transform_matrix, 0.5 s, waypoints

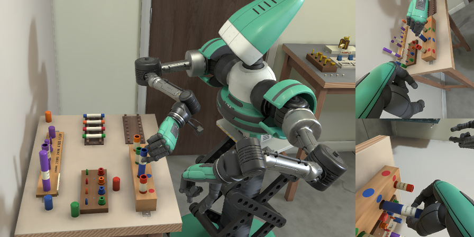R 525 127 120, 78 -24 -58, 30 96 0, 8, tips 15 31 124, 15 62 125, 7 45 63, -10 43 56, -22 41 51. L 526 422 187, 18 3 -98, -23 97 -1, 14, tips 15 -26 125, 15 -67 126, 6 -43 74, -10 -40 66, -22 -39 59. Base. Camera 956 1001 843, -45 -73 -51, -88 47 9
right matrix: -0.552 0.296 0.780 0.525 0.174 0.955 -0.239 0.127 -0.816 0.004 -0.579 0.120; gripper: 0.008; thumb: 0.015 0.031 0.124; index: 0.015 0.062 0.125; middle: 0.007 0.045 0.063; ring: -0.010 0.043 0.056; little: -0.022 0.041 0.051
left matrix: -0.958 -0.226 0.178 0.526 -0.224 0.974 0.031 0.422 -0.181 -0.011 -0.983 0.187; gripper: 0.014; thumb: 0.015 -0.026 0.125; index: 0.015 -0.067 0.126; middle: 0.006 -0.043 0.074; ring: -0.010 -0.040 0.066; little: -0.022 -0.039 0.059
base: 0.000 0.000 0.000

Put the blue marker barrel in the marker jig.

right matrix: -0.555 0.297 0.777 0.525 0.177 0.955 -0.238 0.126 -0.813 0.005 -0.582 0.108; gripper: 0.000; thumb: 0.016 0.042 0.121; index: 0.017 0.051 0.121; middle: 0.007 0.045 0.064; ring: -0.011 0.043 0.056
left thumb: 0.014 -0.026 0.124; middle: 0.006 -0.044 0.075; little: -0.021 -0.039 0.059
